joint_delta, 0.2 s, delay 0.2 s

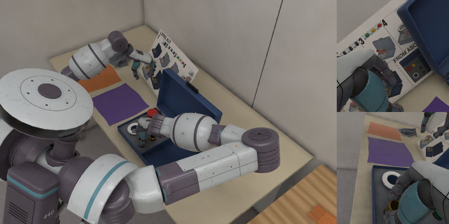R joints -54 137 61 130 47 -38 73, 536 19 66, -16 18 -97, 77 64 0, 21, tips 22 36 153, 30 76 154, 6 78 154. L joints 84 38 -38 89 64 -78 -7, 850 204 161, 0 1 -100, -76 64 0, 48, tips 22 -24 153, 30 -92 155, 5 -93 155. Torso joints 417. Base. Camera -255 -567 1263, 61 34 -72, 50 -86 2

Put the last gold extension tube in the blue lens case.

R490501499496487501504485t502511498i500494499m500494498 Lt500500500 B500500500
